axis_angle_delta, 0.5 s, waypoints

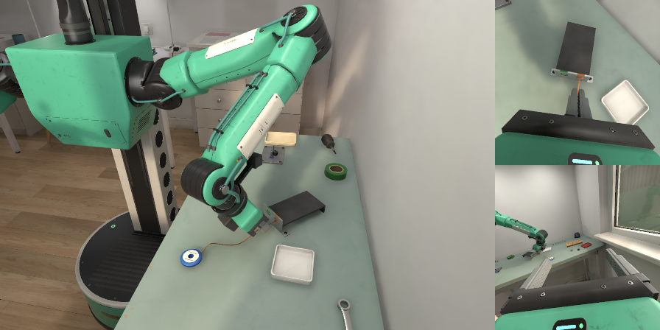R 514 -82 258, 40 92 -7, 92 -40 2, 110. L 364 562 29, -40 43 -81, 73 68 0, 2. Camera 874 627 521, -82 -16 -54, -18 98 -1

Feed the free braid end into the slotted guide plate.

right position: 0.0 0.0 0.0; rotation: 0.20 -0.95 -0.24 0.1
left position: -0.5 0.5 0.0; rotation: -0.04 -0.59 0.81 0.3; gripper: 0.3
